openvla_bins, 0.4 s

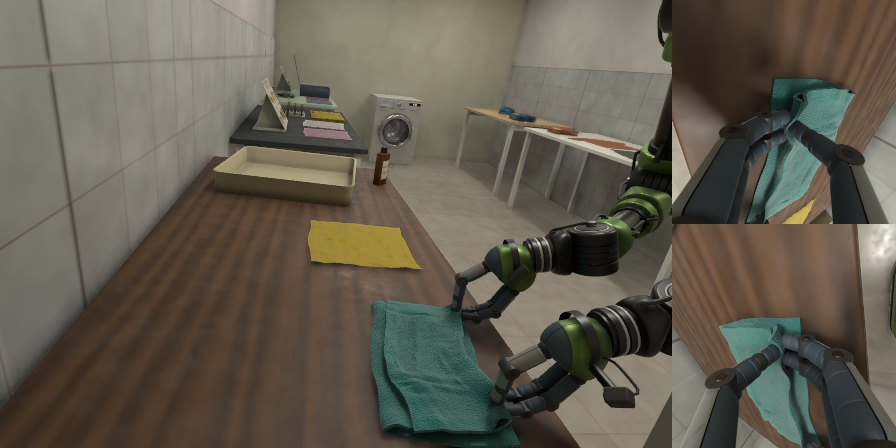R 230 155 744, -64 71 30, 76 65 10, 0, tips 0 -12 145, 12 5 146, -12 5 146. L 228 235 548, -64 71 30, -76 -54 -35, 0, tips 0 13 145, 12 -2 145, -12 -2 146. Base. Camera 1249, 10 -92 -37

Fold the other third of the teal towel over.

130 130 129 127 127 131 0 128 128 128 128 128 128 128 128 128 130 131 129 128 127 130 0 128 128 128 128 128 128 128 128 128 128 128 128
